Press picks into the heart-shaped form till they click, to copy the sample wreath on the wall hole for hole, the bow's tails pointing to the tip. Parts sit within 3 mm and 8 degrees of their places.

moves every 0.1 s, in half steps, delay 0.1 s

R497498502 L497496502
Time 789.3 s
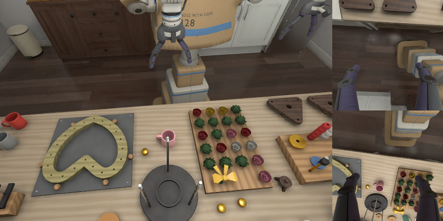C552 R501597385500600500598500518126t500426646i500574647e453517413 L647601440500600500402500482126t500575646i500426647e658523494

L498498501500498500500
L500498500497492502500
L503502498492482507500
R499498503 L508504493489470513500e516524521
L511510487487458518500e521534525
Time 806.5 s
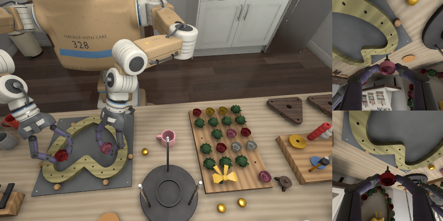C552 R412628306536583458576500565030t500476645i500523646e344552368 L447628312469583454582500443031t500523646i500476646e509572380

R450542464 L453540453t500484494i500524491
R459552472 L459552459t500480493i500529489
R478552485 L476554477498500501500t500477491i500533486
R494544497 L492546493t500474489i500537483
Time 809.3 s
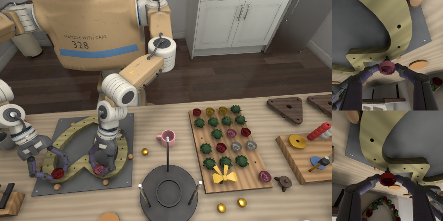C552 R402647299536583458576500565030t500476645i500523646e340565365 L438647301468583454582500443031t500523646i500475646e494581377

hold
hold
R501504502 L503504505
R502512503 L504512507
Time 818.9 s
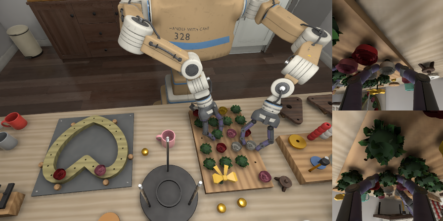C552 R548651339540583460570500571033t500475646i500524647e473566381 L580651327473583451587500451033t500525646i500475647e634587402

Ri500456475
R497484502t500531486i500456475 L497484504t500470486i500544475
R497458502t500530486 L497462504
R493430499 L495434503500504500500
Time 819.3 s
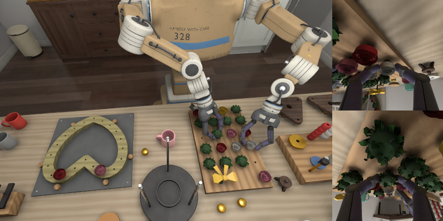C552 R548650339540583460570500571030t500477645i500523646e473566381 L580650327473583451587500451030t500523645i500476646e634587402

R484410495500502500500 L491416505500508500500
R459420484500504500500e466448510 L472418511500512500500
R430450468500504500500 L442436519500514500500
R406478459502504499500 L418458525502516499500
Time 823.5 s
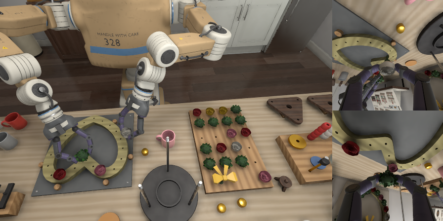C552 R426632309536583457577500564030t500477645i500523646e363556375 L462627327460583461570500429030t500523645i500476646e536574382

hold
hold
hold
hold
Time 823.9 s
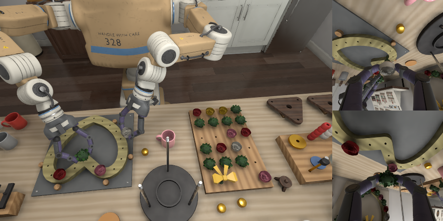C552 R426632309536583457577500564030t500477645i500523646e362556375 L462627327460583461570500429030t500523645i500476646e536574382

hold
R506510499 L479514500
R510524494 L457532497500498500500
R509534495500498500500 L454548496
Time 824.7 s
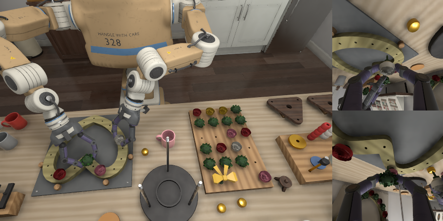C552 R428640307537583457576500565030t500477645i500523646e364561373 L454639326460583461571500429030t500523645i500476646e528580381

Ri500455474
L502498503498500501500
hold
hold
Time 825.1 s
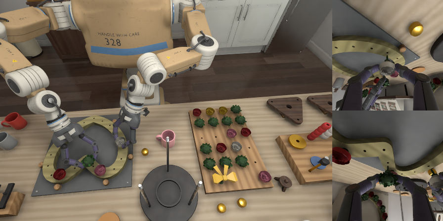C552 R428642308537583457576500565030t500477645i500523646e364562373 L454642326461583460571500430030t500523645i500476646e528582381

R501496502
hold
hold
R499496503 L499496503
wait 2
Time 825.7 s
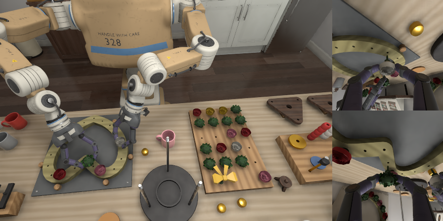C552 R428642307537583457576500565030t500477645i500523646e364562373 L454642326461583460571500430030t500523645i500476646e528582381

R501496502
hold
Ri500456475
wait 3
R502506503 L503506501
R503514505 L503514498
R502520503 L503520501
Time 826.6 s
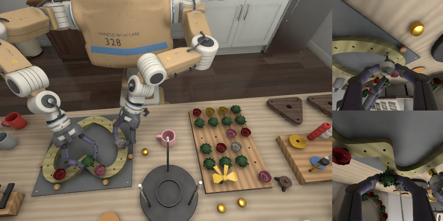C552 R428644308537583457576500565030t500477645i500523646e364563373 L454644326461583460571500430030t500523645i500476646e528583381

R502520503 L502518503
L502512503
R502502503
hold
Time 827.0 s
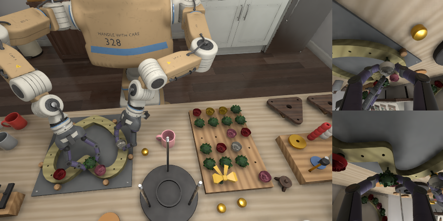C552 R428647308537583457576500565030t500477645i500523646e365565372 L454647326460583460571500430030t500522645i500476646e528585381

hold
hold
R499506503 L502504503
R499512503 L502512503
R501518502 L501518502
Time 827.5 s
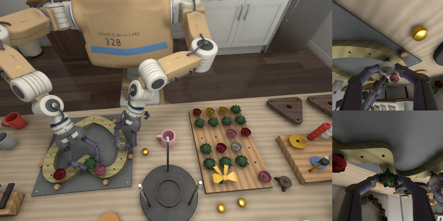C552 R428648308536583457576500565030t500477645i500523646e365565372 L454648326461583460571500430030t500522645i500476646e528585381

R504516503 L501518502
R502516503 L502516503
R502522503 L502520503
R499524503 L502522503
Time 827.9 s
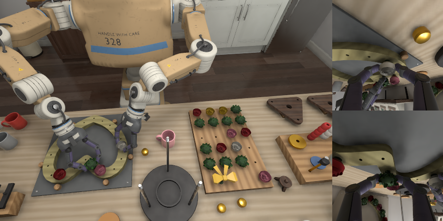C552 R428650308537582456576500564030t500477645i500523646e365567372 L454650326460582459571500430029t500523645i500476645e528587381

R501524502 L502522503
hold
hold
R502512503t500516494i500476491 L504512503t500484494i500524491
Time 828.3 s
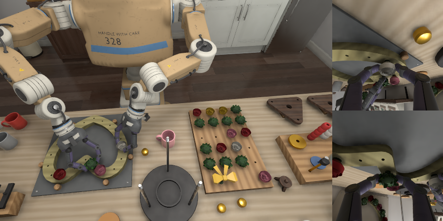C552 R428650308537582456576500565029t500477645i500523645e365568372 L453650326460582459571500430029t500523645i500476645e528588382

R502504503t500500501i500499500 L502502503t500501500i500501500
R501502502t500498500i500502500 L502502503t500502500i500499500
R502498503t500496500i500503500 L503498505t500504500i500497500
R500472504t500494500i500506501 L503474505t500506500i500496500
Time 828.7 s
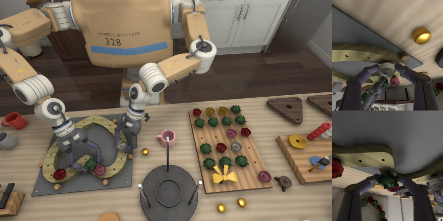C552 R428650307537583457576500565035t500475645i500526646e365568372 L454650325460583460571500430034t500525645i500473646e528587381

R503442505t500494501i500506501 L503444505t500507501i500495501
R513422511500498500500e507452508 L509422516500496500500i500495501
R530416520501496502500i500502500 L520416528500494500500i500498501
R557434532501494502500 L539434549500492500500
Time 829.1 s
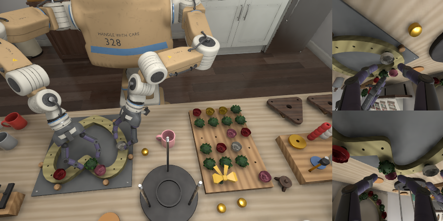C552 R429639308537583457576500565046t500468646i500531647e364562373 L455639327461583459572500431047t500532646i500468647e529583381

R582464544 L557464569502490499500e558474509
R595484550500496500500 L567484579502490499500e575464515
R598494553500494500500 L570494585502490499500e575452520
R595498552e542502497 L568498586502490499500e566458525
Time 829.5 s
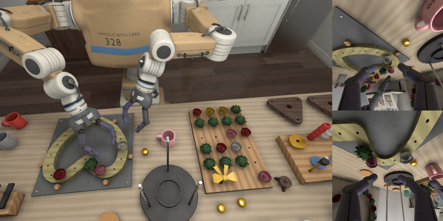C552 R446632317538583459574500568047t500468646i500531646e373555373 L466632341464582456577500436047t500532646i500468647e541575383

R594498553500496500500e575498499 L568500586502490499500e561460528
R587498550501496502500 L565500580502492499500e558464530
R579498543501496502500 L558500571503494498500e544472526
R548496528 L534498545503496498500
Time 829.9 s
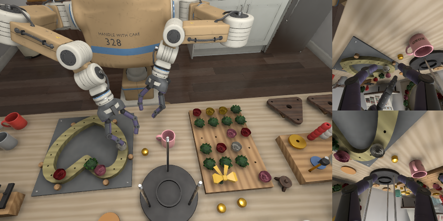C552 R465632327539583460571500570047t500468646i500531646e387554373 L480632357467582454581499441047t500532646i500468647e554567388

R516498512
hold
hold
hold
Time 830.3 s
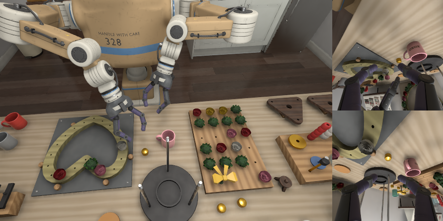C552 R469632329539583461571500570047t500468646i500531646e393554373 L483632360468583454582500442047t500532646i500468647e556565390

hold
R497498504 L497498504
hold
R497498502
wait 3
B500502500
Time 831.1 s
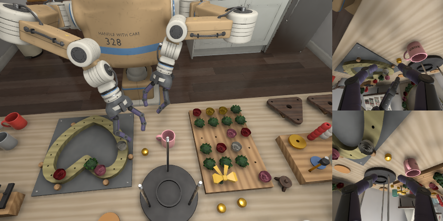C552 R469632329539583461571500570047t500468646i500531646e392554373 L483632360468583454582500442047t500532646i500468647e556565390

B500509500
B499519500
B499530501
B499540501
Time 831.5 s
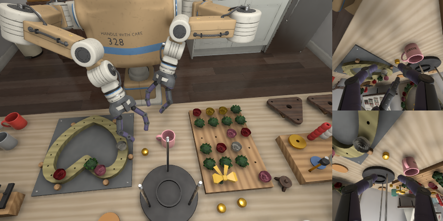C552 R473632330539583461571500571047t500468646i500531646e396554374 L487632361468583455582499442047t500532646i500468647e560565391

R504498503 B499549501
B498556501
B498562501
B498567502
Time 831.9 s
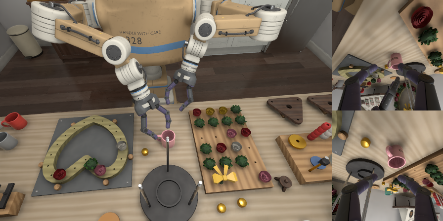C552 R495632332539583461571500571047t500468646i500531646e416554376 L509633364468583454582500443047t500532646i500468647e580565393

L499496503 B498571502
B497572502
B497571502
B498570502
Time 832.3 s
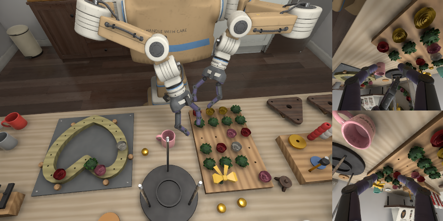C552 R525632336539583461570500571047t500468646i500531646e444554379 L538632367468583454582500443047t500532646i500468647e608565397

L497498502 B498566501
B498561501
B498553501
B499545501
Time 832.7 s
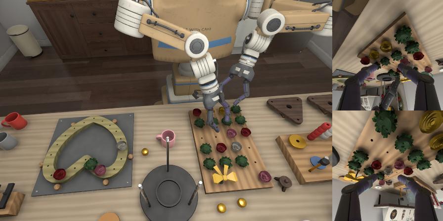C552 R554632340539583461570500571047t500468646i500531646e477554383 L568633371468583454582500443047t500532646i500468647e640565402

B499536501
B499527501
B499515500
hold
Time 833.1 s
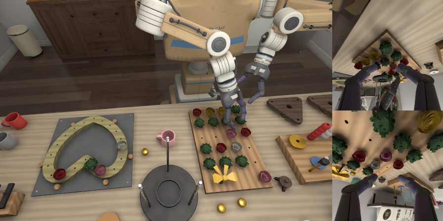C552 R565632341539583461570500572047t500468646i500531646e487554384 L579633372469583454582500443047t500532646i500468647e650565403

hold
hold
hold
hold
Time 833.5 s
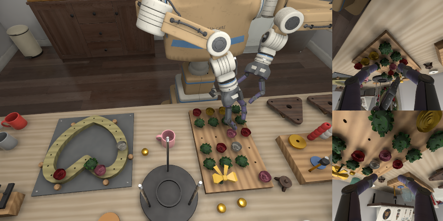C552 R565632341540583461570500571047t500468646i500531646e489554384 L579632373469583454582500443047t500532646i500468647e652565403

hold
hold
R487522498 L486522499
R479548496 L477548497
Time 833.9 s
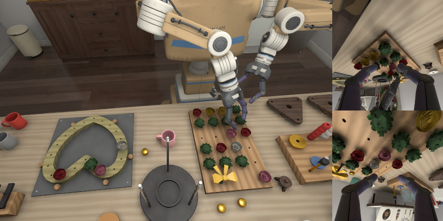C552 R566633341540583461570500571047t500468646i500531646e489554384 L579633372469583454582500443047t500532646i500468647e652565403

R482566496 L482566496
R490570499499500498500 L491568500
R497560504 L497560504
R497544504 L500544504
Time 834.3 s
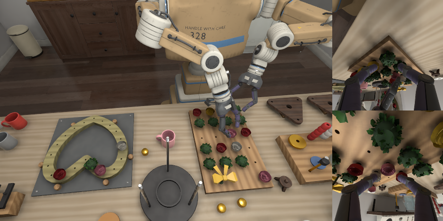C552 R563647340540583461570500572047t500468646i500531646e487562382 L576646372469583454582500443047t500532646i500468647e649575401

R499522503 L501524502
hold
L499498503
hold
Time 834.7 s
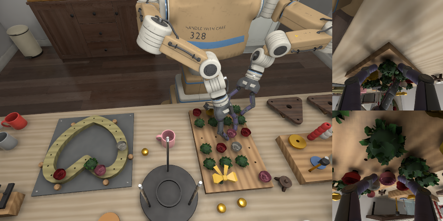C552 R563651340540583461570500571047t500468646i500531646e487567381 L576651372469583454582500443047t500532646i500468647e650580401

hold
hold
hold
R501498502 L500496500
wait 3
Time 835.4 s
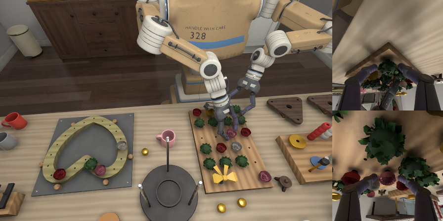C552 R563651340540583461570500571047t500468646i500531646e488567381 L576651371469583454582500443047t500532646i500468647e650580401

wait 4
R497496504t500505500i500495500 Lt500495500i500506500
R498496505500502500500 L497498504498502501500
Rt500505500 Li500506500
Rt500505500i500495500 Lt500495500i500506500
Rt500505500i500495500 Li500506500
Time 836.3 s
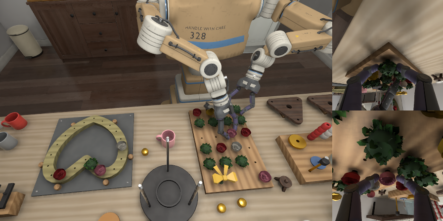C552 R563651341540583461571500571038t500473646i500527646e488567381 L576651372468583454582500443037t500527646i500474647e651581401

R499494503t500501500 L497492502t500500501i500501499
R499484503t500506498i500491498 L498474501t500489496i500518493
R499470503t500519493i500474490 L498450501t500476491i500534484
R498456501t500530486i500460479 L502426499t500468484i500544475
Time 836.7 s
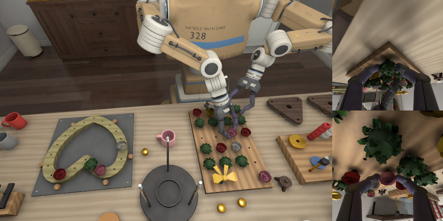C552 R563650341540583461571500571034t500475646i500525647e488566381 L576649371468583454582500443033t500526646i500476646e651579401

R497448502t500532484i500457475 L503414489500502500500t500469485i500543476
R495440503500502500500i500456475 L515430462t500469485
R490438506500504500500t500530486e491460509 L525454431502504499500t500470486i500544476
R473446506500506500500e478458510 L525478410500504500500
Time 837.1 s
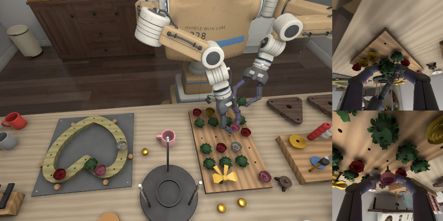C552 R563640341540583461571500571030t500478645i500524646e486560382 L578635368467583454581500442030t500523645i500477646e652569403

R454458507e458468507 L513490401500504500500
R440472511500504500500 L487498407500504500500
R434482514500504500500 L460498412497504499500e443498472
R437484519500504500500 L442496420497504499500
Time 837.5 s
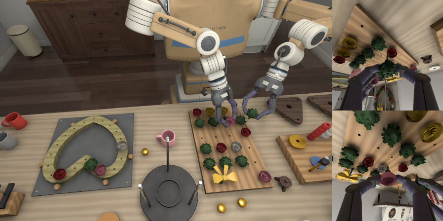C552 R555632342538583459573500568030t500478645i500524646e478553384 L580632348466583456579501439030t500523645i500477646e652570402

R448484527500504500500 L436496426
R477480536500504500500 L434498431498502501500
R504482539501504502500 L442498441
R512488525 L465498467497502499500
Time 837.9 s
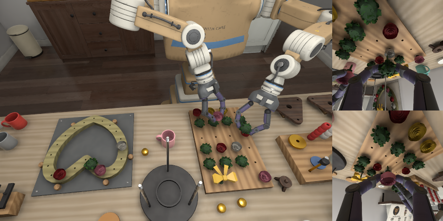C552 R545628348537582457576500566030t500478645i500524646e470549386 L566632330464583457578501437030t500523645i500477646e631569395

hold
R503496505
L499498503
L499498503498498501500
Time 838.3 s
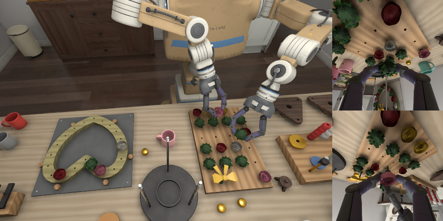C552 R546627350536583457576500565030t500478645i500524646e471548386 L563632327464583457577500436030t500523645i500477646e628569395

R501498502
hold
hold
hold
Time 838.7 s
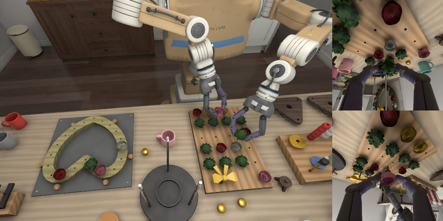C552 R546627350536583458576500565030t500478645i500524646e471548386 L563632327465583456578500437030t500523645i500477646e628569394

L500498504
R502498503
L502498503
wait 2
L499498503
B500499500
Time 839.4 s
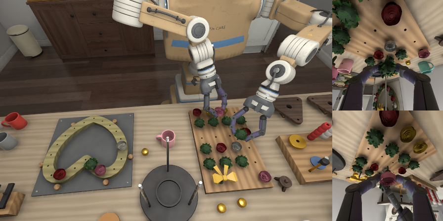C552 R547627350536583458576500565030t500478645i500524646e471548386 L564632327465583456578500437030t500523645i500477646e629569395

B500494500
B500487500
B501479500
B501471500
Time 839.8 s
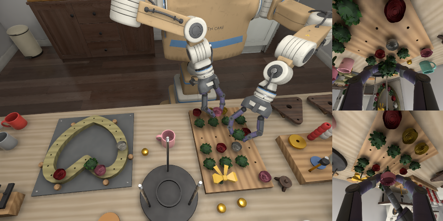C552 R542627350536583457576500565030t500478645i500524646e466548385 L559632327464583456578500437030t500523645i500477646e624569394

B501464499
B501457499
B501452499
Ri500455474 B501445499
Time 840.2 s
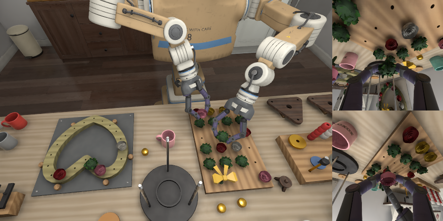C552 R528627348536583457576500565030t500478645i500524646e455548384 L544632325464583456577500437030t500523645i500477646e612569392

B501441499
B501435499
B501432499
B502428499
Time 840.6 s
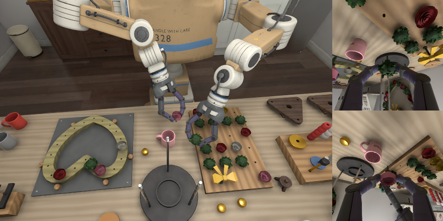C552 R502627345536583457576500565030t500478645i500524646e431548382 L519633322464583456577500436030t500523645i500477646e588569389

B502426499
B501424498
B501423498
B502424499
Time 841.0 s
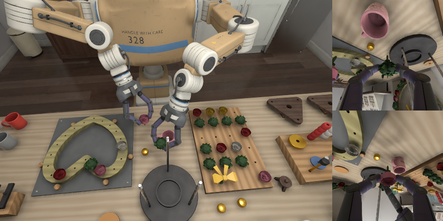C552 R467627341536583457577500564030t500478645i500524646e393548378 L484633318464583457577500436030t500523645i500477646e550569385

B502423499
B501426499
B501429499
B501430499
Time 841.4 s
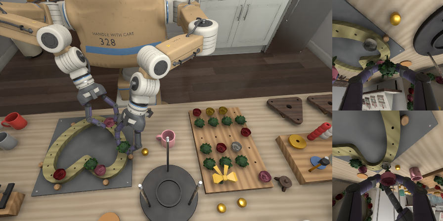C552 R436627338536583457577500564030t500478645i500524646e361548375 L453633315464583457577500436030t500523645i500477646e519569381

B501436498
B502438499
B502443499
B501450499
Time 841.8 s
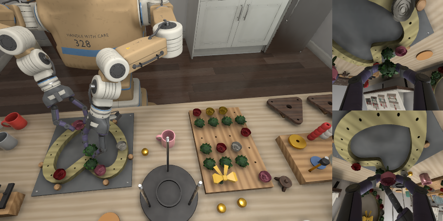C552 R413627335536583457577500564030t500478645i500524646e342548373 L430632312464583457577500436030t500523645i500477646e499569379

B500456499
B501462499
R501496502 B501470500
B501476500
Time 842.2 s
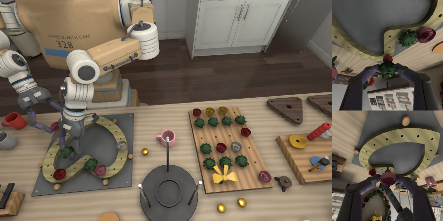C552 R396627334536583457577500564030t500478645i500524646e323548371 L412632311464583457576500436030t500523645i500477646e480569377

B500484500
B500492500
hold
hold
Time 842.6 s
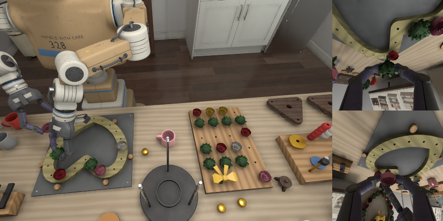C552 R390627333536583457577500564030t500478645i500524646e316548370 L406632310464583457576500436030t500523645i500477646e473569376

hold
hold
R486518496 L517502490
R474538490 L532512480
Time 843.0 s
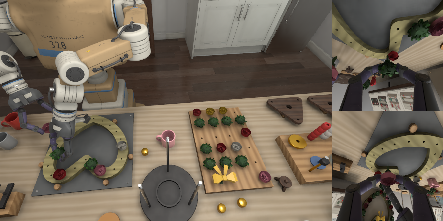C552 R390627333536583457577500564030t500478645i500524646e315548370 L407633310464583457576500435030t500523645i500477646e473569376

R475552489500498500500 L530528481
R484552493 L517536490500498500500
R493546499 L508536498
R497534502 L504528503
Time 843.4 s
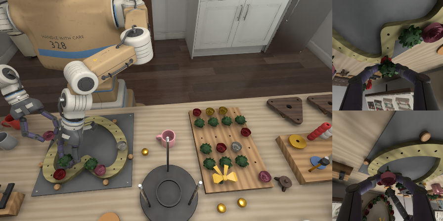C552 R386639330536583457576500565030t500478645i500524646e312557368 L412640306464583457577500436030t500523645i500477646e474574376

R499518503 L502514503
L500504504
hold
R500498504
hold
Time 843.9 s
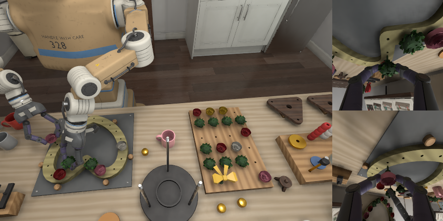C552 R386642330536583457576500564030t500478645i500524646e312559367 L412642306464583457577500436030t500523645i500477646e475575376

hold
R498498501
L499496503
Rt500529487i500455473
